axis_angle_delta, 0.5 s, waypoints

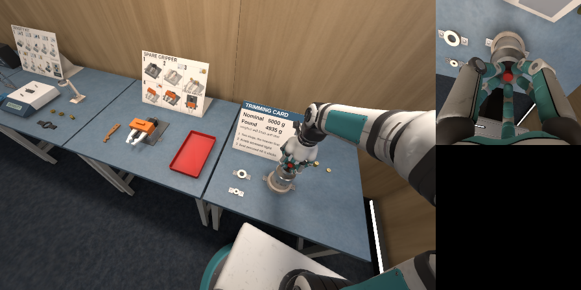R 439 146 169, -1 0 -100, -46 -89 1, 29, tips 0 -23 146, 21 -7 146, 13 18 146, -13 18 146, -21 -7 146. Base. Camera 6 224 750, 52 29 -80, 49 -87 0

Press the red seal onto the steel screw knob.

position: 0.0 0.0 1.2; rotation: 0.19 -0.18 0.97 0.6; gripper: 2.9; thumb: 0.0 0.2 0.0; index: 0.0 0.0 0.0; middle: 0.0 -0.1 0.0; ring: 0.1 -0.1 0.0; little: 0.0 0.0 0.0
base: 0.0 0.0 0.0
